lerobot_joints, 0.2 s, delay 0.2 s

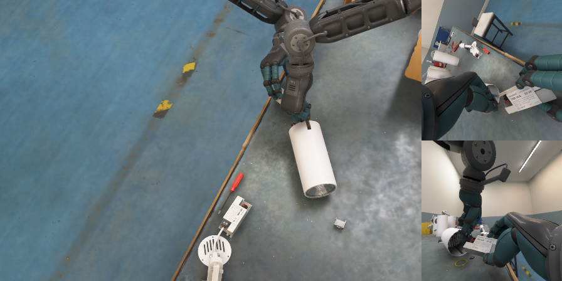R joints 31 -12 -108 58 -52 -83 153, 415 214 48, 72 47 -52, 69 -39 61, 34, tips 15 22 124, 24 71 125, 7 71 125, -10 43 56. L joints 45 56 -79 110 24 -74 48, 463 294 61, -15 42 -90, -97 13 22, 0, tips 16 -43 126, 21 -50 126, 7 -45 64, -10 -43 56. Torso joints 409. Base. Camera 1242 498 1352, -42 -27 -87, -42 90 -8
{"right_j1.pos": 31.5, "right_j2.pos": -11.9, "right_j3.pos": -107.5, "right_j4.pos": 57.5, "right_j5.pos": -52.4, "right_j6.pos": -83.5, "right_j7.pos": 153.1, "right_grip.pos": 36, "right_thumb_x.pos": 15.0, "right_thumb_y.pos": 21.7, "right_thumb_z.pos": 124.2, "right_index_x.pos": 23.8, "right_index_y.pos": 70.9, "right_index_z.pos": 125.3, "right_middle_x.pos": 7.0, "right_middle_y.pos": 70.8, "right_middle_z.pos": 124.6, "right_ring_x.pos": -10.0, "right_ring_y.pos": 43.4, "right_ring_z.pos": 55.6, "left_j1.pos": 44.8, "left_j2.pos": 56.3, "left_j3.pos": -79.1, "left_j4.pos": 110.1, "left_j5.pos": 23.6, "left_j6.pos": -73.7, "left_j7.pos": 48.3, "left_grip.pos": 0, "left_thumb_x.pos": 16.2, "left_thumb_y.pos": -42.8, "left_thumb_z.pos": 125.6, "left_index_x.pos": 20.7, "left_index_y.pos": -50.2, "left_index_z.pos": 125.6, "left_middle_x.pos": 6.5, "left_middle_y.pos": -44.5, "left_middle_z.pos": 63.6, "left_ring_x.pos": -10.0, "left_ring_y.pos": -43.2, "left_ring_z.pos": 56.5, "t1.pos": 408.8, "forward.pos": 0.0, "left.pos": 0.0, "turn_left.pos": 0.0}

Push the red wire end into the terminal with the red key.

{"right_j1.pos": 31.5, "right_j2.pos": -12.3, "right_j3.pos": -107.4, "right_j4.pos": 57.0, "right_j5.pos": -52.4, "right_j6.pos": -83.2, "right_j7.pos": 153.0, "right_grip.pos": 20, "right_thumb_x.pos": 18.8, "right_thumb_y.pos": 51.6, "right_thumb_z.pos": 115.2, "right_index_x.pos": 21.8, "right_index_y.pos": 56.5, "right_index_z.pos": 121.5, "right_middle_x.pos": 6.3, "right_middle_y.pos": 57.5, "right_middle_z.pos": 119.9, "right_ring_x.pos": -9.9, "right_ring_y.pos": 42.8, "right_ring_z.pos": 55.8, "left_j1.pos": 44.8, "left_j2.pos": 56.3, "left_j3.pos": -79.0, "left_j4.pos": 110.1, "left_j5.pos": 23.7, "left_j6.pos": -73.6, "left_j7.pos": 48.3, "left_grip.pos": 0, "left_thumb_x.pos": 15.7, "left_thumb_y.pos": -53.1, "left_thumb_z.pos": 122.5, "left_index_x.pos": 18.6, "left_index_y.pos": -40.4, "left_index_z.pos": 121.4, "left_middle_x.pos": 6.5, "left_middle_y.pos": -44.5, "left_middle_z.pos": 64.6, "left_ring_x.pos": -10.0, "left_ring_y.pos": -42.5, "left_ring_z.pos": 56.7, "t1.pos": 408.8, "forward.pos": 0.0, "left.pos": -0.1, "turn_left.pos": 0.0}
